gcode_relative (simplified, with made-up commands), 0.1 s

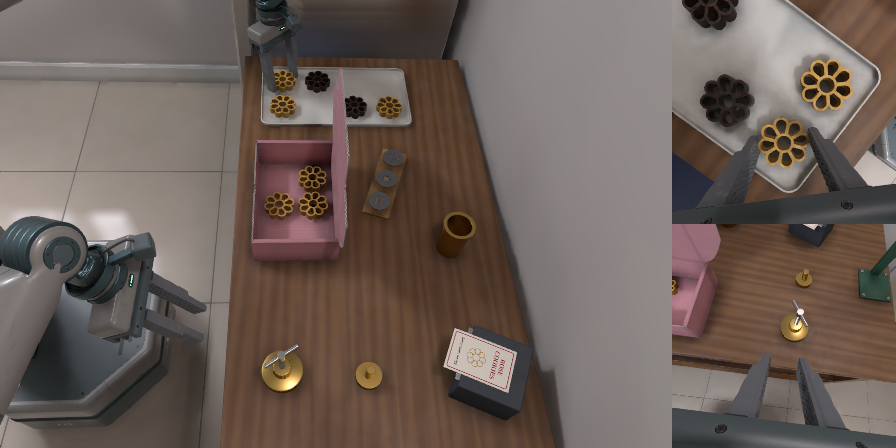R 543 -332 191, 50 0 -86, -1 -100 0, 35. L 668 383 18, 10 -10 -99, -71 -71 0, 64. Base. Camera 695 -633 949, 8 53 -85, 100 -5 6

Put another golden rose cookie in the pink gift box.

T2 G91 G1 X-1.0 Y-0.1 Z2.2 A-0.2 B0.1 C0.0 S60.8
